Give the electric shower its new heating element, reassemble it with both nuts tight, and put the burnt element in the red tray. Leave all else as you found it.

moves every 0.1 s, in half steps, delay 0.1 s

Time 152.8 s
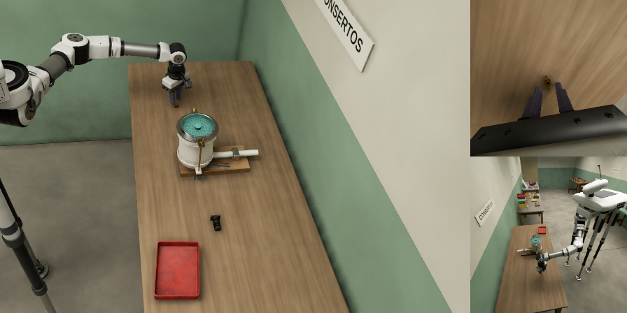C547 R476793594500600500438500422027e391721565

hold
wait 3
R502516501
R503532503503502500500e501524496
R503536500e501526496
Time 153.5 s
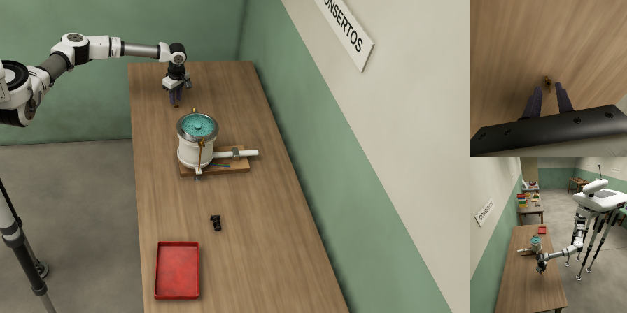C547 R476794594500600500438500422027e391721565

R501528498e503516497
R500516500
hold
hold
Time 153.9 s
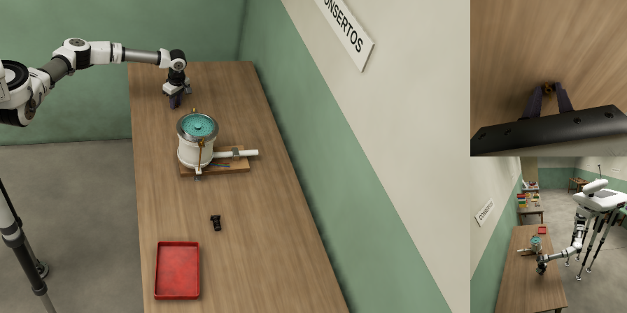C547 R476800594500600501437501422027e392725564

R500500500500500500473
hold
hold
hold
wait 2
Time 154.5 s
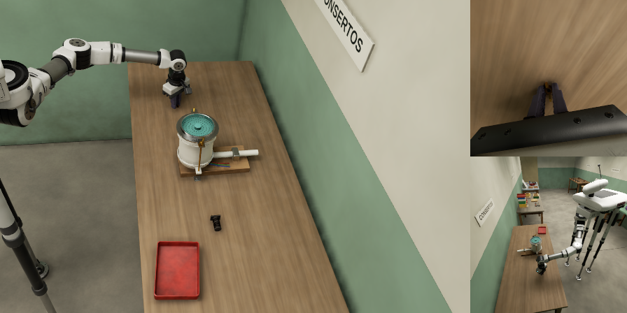C547 R476800594500600501437501422014e392725564

hold
hold
R500478497500498500500
R502452491500494500500
R509430476500480500500
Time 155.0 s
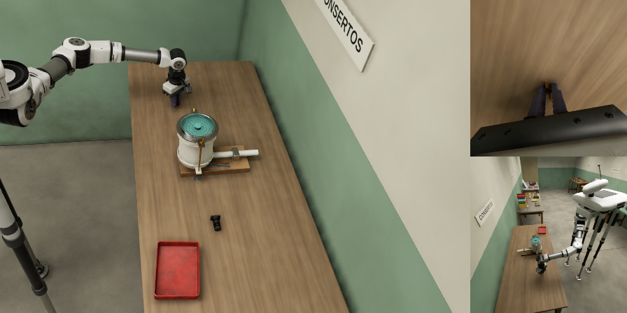C547 R476797593500600501438501421014e392725564

R515420458498466499500
R518416444498452499500
R520418439500444500500
R524422431499440502500
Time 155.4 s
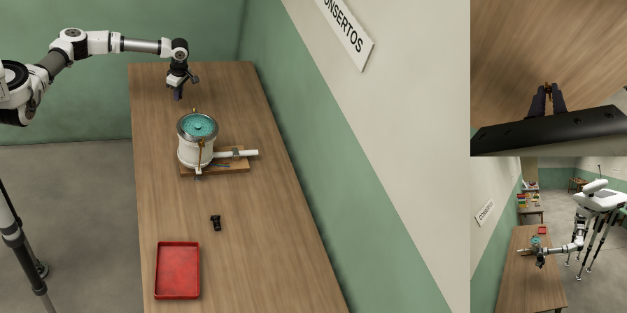C547 R480780584501600501462501407014e390717566

R526426428500440500500
R526428425498440499500
R525430427498438499500
R525432424500438500500
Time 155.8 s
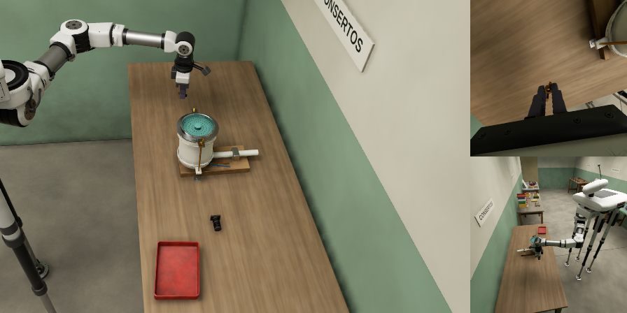C547 R485762567501600500512500401013e395706564

R526432422500440500500
R527432424500440500500
R527434424498440499500
R527442421498444499500
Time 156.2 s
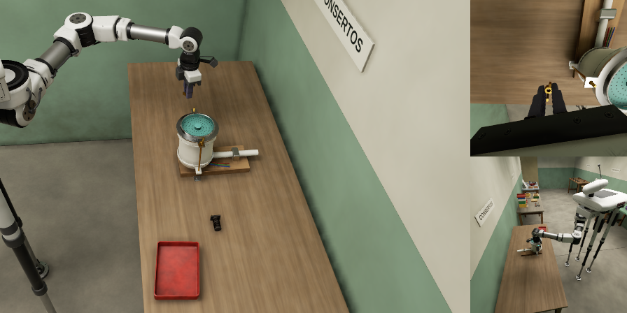C547 R490749552500600501548500412013e400700562

R526452422500450500500
R523476436500464500500
R517502452500480500500
R509522474
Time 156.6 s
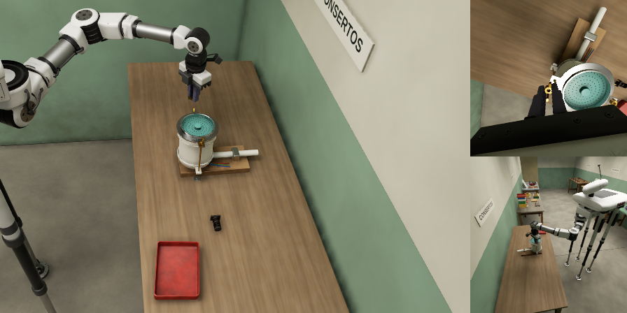C547 R495741537500600500573500432013e407693558

R503530490
R501522498498500499500
hold
hold
